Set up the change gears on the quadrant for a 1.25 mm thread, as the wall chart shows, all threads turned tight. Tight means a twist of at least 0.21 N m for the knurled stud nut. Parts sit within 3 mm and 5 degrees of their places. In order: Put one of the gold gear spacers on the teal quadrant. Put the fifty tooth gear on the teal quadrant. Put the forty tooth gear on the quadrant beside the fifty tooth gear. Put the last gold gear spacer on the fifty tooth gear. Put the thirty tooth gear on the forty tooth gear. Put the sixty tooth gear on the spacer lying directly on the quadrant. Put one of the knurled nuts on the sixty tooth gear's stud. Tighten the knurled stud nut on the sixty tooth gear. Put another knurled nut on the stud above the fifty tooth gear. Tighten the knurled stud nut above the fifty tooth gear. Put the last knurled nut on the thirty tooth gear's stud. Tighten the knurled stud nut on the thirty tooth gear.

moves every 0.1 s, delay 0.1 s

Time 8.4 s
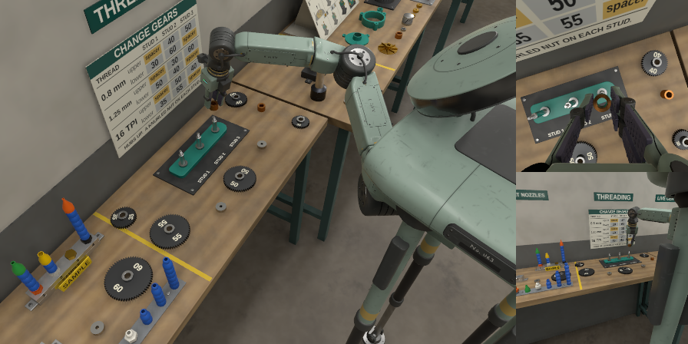C549 R459717507480596522574500567028e560671488

R501506501
R501503500
R500501500
hold
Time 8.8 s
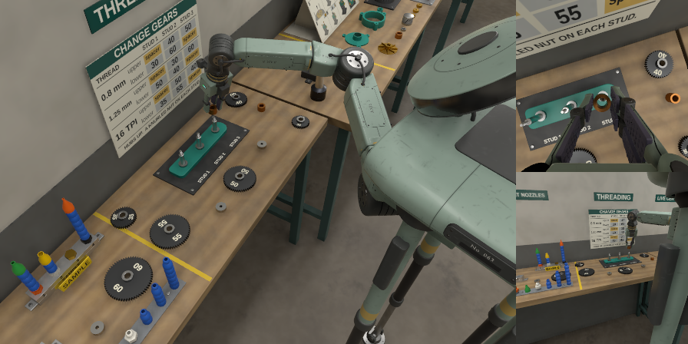C549 R459719508480595522575500567028e561671488

hold
hold
R501509501
R501518502
R501521502
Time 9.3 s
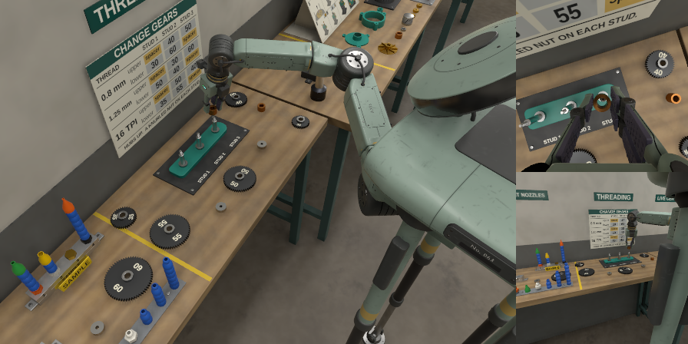C549 R459722508480595522575500567028e561673489

R501521500
R500520500
R500519500
R500520500
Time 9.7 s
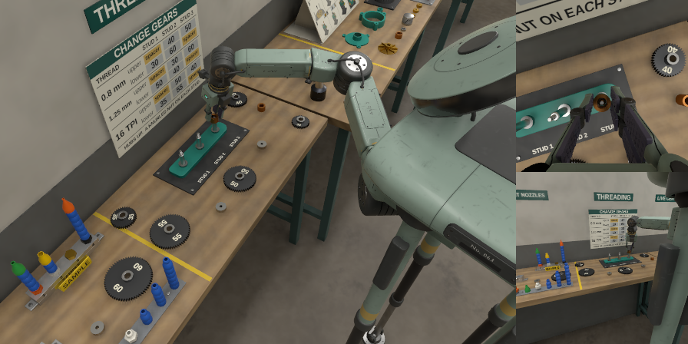C549 R459731508480595522575500567028e561677490

R500520500
R500514500
R500507500
R500503500
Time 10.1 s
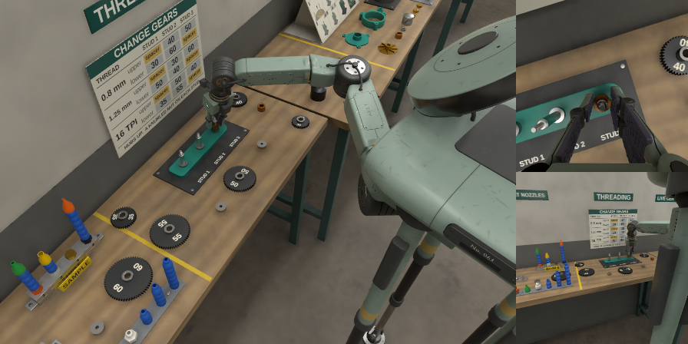C549 R459738508480595523575500567028e562680491

R500501500500500500510
hold
hold
hold
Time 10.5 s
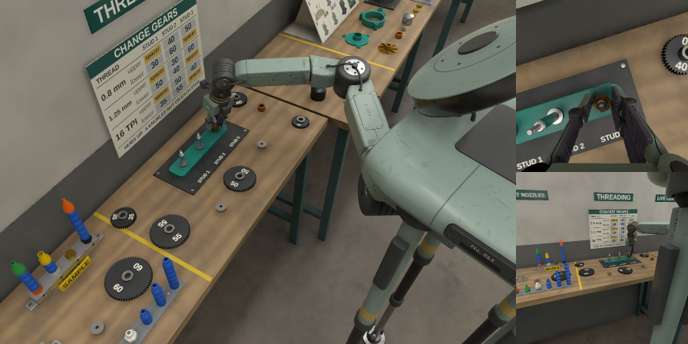C549 R459739508480595523575500567035e562680491

hold
hold
R503490495500500500509
R507480488500499500500
R515475477500496500500
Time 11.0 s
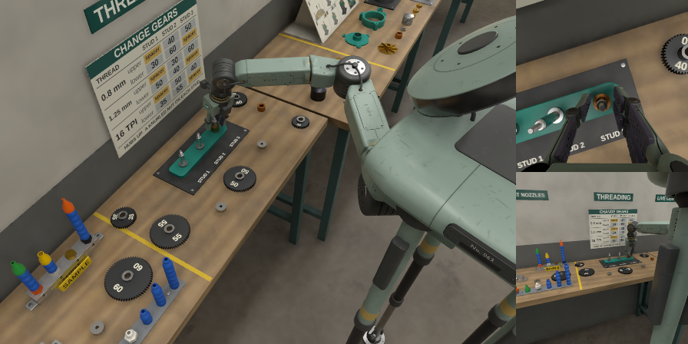C549 R460736507480595523574500567041e563678490

R521477468500493500500
R523480462500492500500
R522482459500492500500
R519487456499492499500e518494498
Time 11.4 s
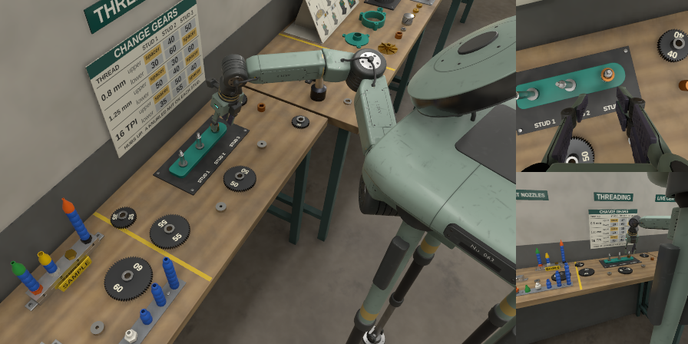C549 R467727495477595521568500573047e571673489

R517491454499492499500
R515496452499493499500
R515501453500493500500
R515508454500492500500
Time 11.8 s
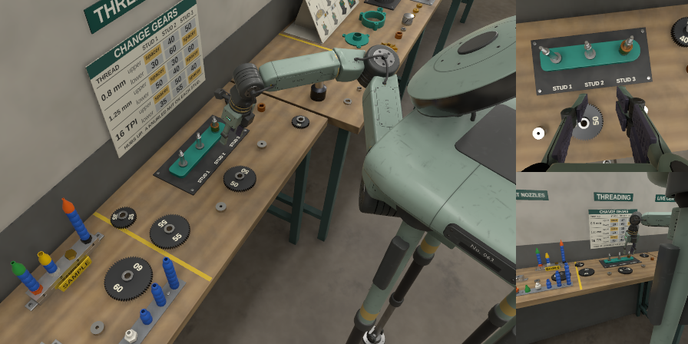C549 R476723472475595519559500581047e578669488

R514515459499493500500
R509521473499495499500
R503524489499498499500
R500518497
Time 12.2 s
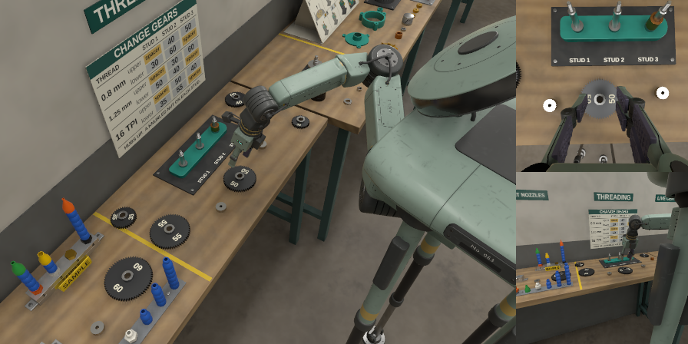C549 R482730458474595517551499586047e578671489

R500510499
hold
R500501500
R500501501
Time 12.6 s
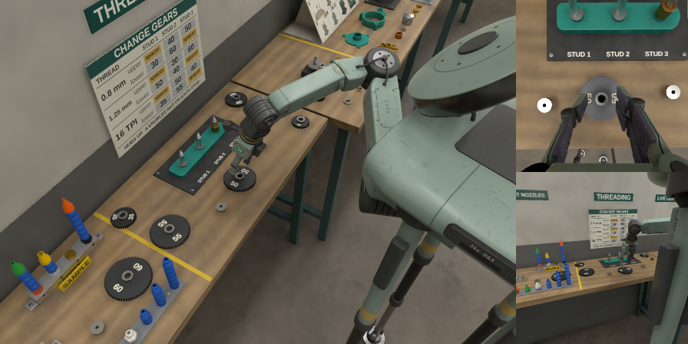C549 R482734458474595516551500586047e578672489

hold
R500500500
hold
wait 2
R500509500
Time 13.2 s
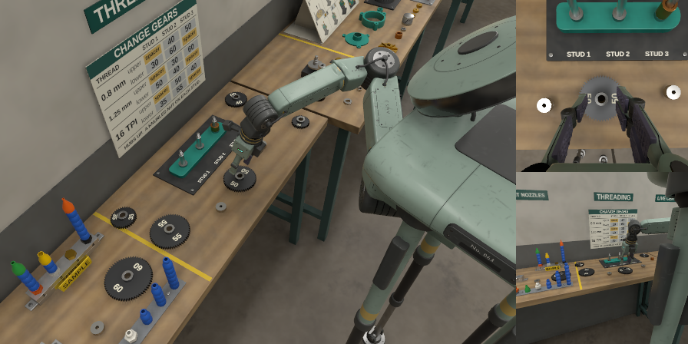C549 R482734458474595516551500586047e578672489

R500519499
R499521499
R500518499
R500512500
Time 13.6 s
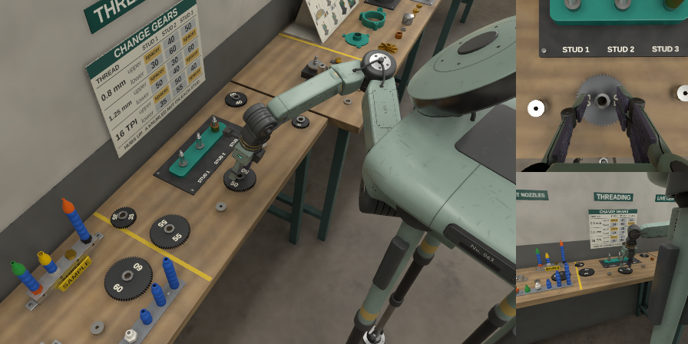C549 R481742458474595516551500586047e577675490

R500507500
R500503500
hold
hold
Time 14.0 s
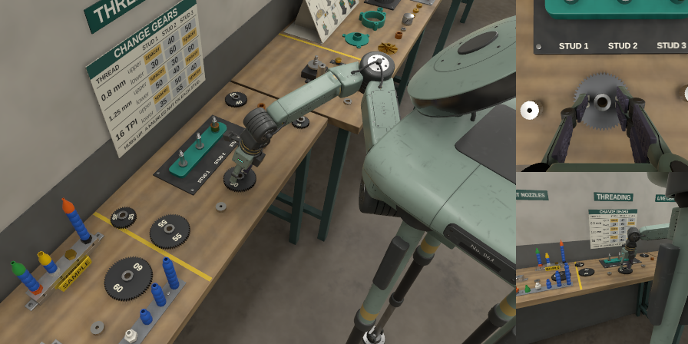C549 R481744457474595516551500586047e577676490

R500500500500500500470
hold
hold
hold
hold
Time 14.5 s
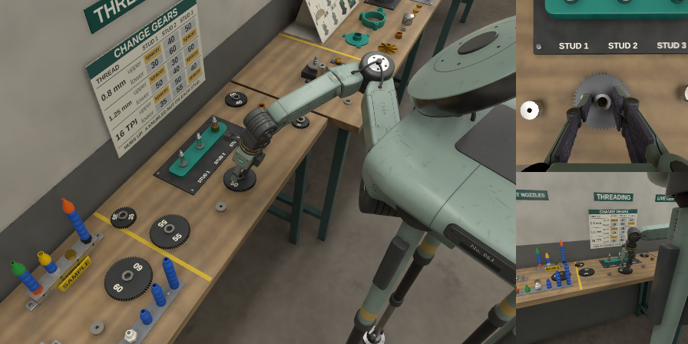C549 R481744458474595516551500586029e577676490

R500500500
hold
hold
hold
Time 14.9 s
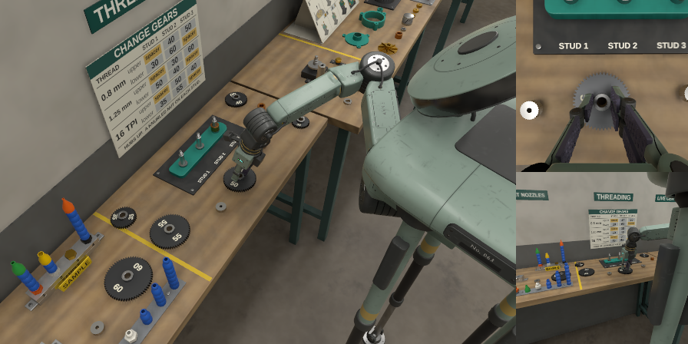C549 R481744458474595516551500586029e577676490

hold
R497489501
R491476502
R481465504
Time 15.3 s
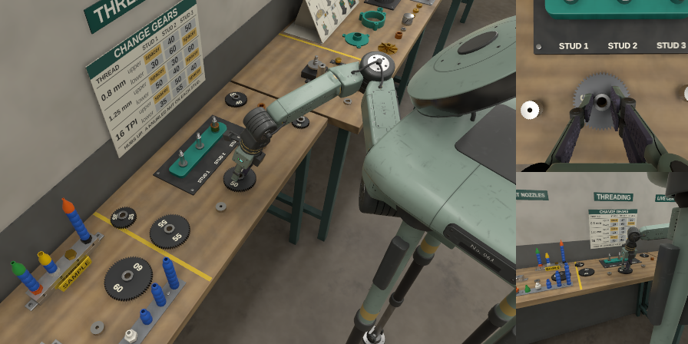C549 R481743458474595516551500586029e577676490

R474460506
R468461508500499501500
R464463509500498501500
R462465510
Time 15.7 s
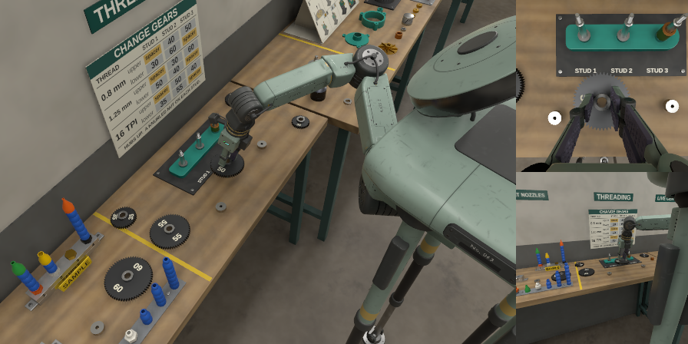C549 R468725461474595515551500586029e565668488

R463469510501499501500
R460471511501499501500e465497493
R457477512501499501500e459511495
R456491512e459516495
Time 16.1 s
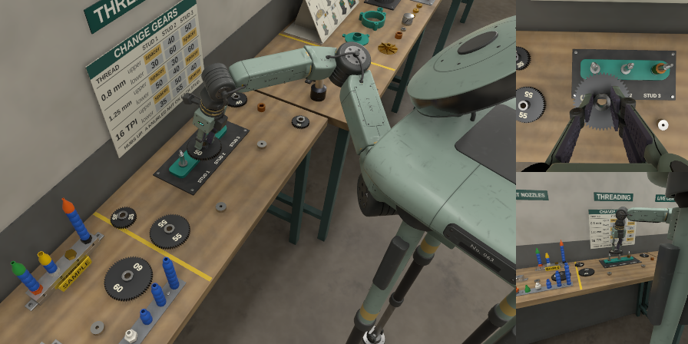C549 R454714464474595515549500587029e554666485

R460505511500499501500
R473515508
R489520504
R498516501
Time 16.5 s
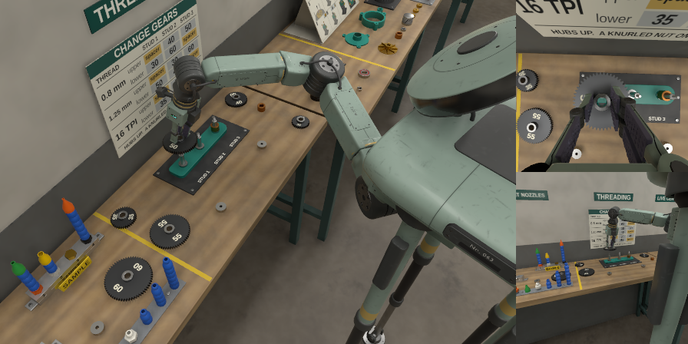C549 R437715469474595514548500588029e539672483

R501508500501500500500
R501501500
R501500499
R501499500
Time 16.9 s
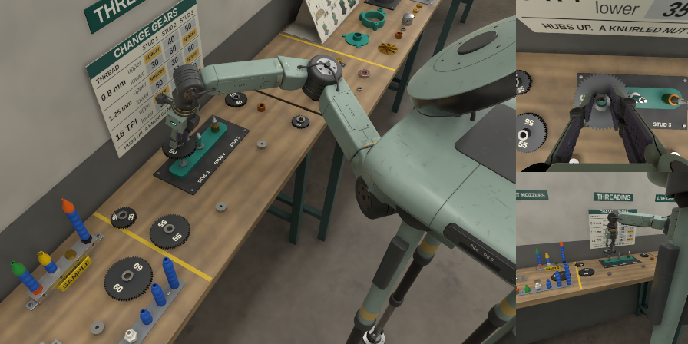C549 R436720469473595515548500588029e539674483

hold
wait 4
R501498499
hold
R500497499
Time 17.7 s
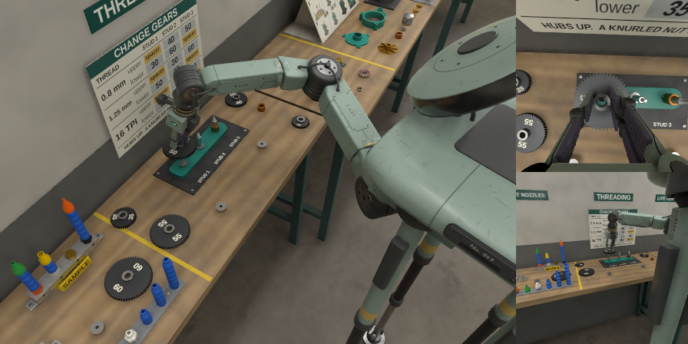C549 R436720469473595515548500588029e539674483

hold
hold
R501509500
R501519500
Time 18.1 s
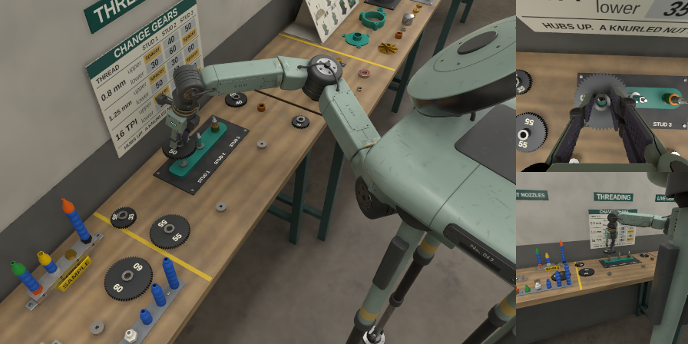C549 R436720469473595515548500588029e539675483

R501522500
R500518500
R500520499
R501523499
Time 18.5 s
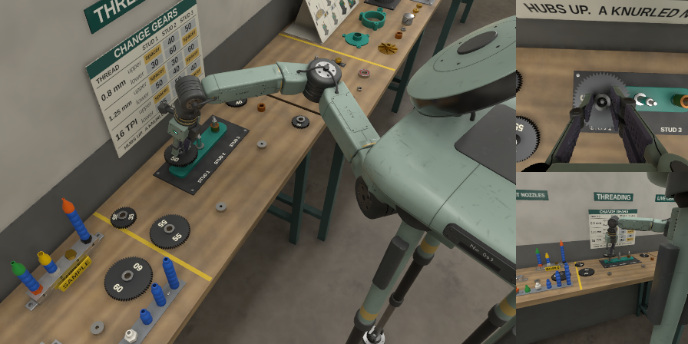C549 R436730469473595515548500588029e539679485

R500518499
R500509499
R501502499
R500501500500500500510
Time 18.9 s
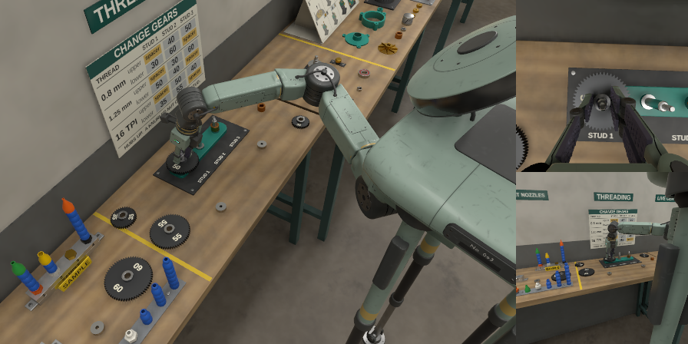C549 R436737469473595515548500588029e539682485

hold
hold
hold
R501501500
